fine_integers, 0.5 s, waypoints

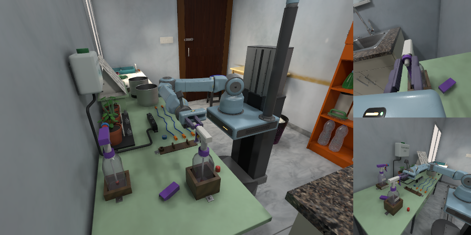R 505 386 236, 4 100 -1, 100 -4 0, 20. Camera 715 845 523, -28 -85 -45, -94 33 -4
50525,38648,23575,-12400,-11967,-12370,1954

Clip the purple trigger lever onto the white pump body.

50516,38157,23382,-12108,-11814,-12470,2971
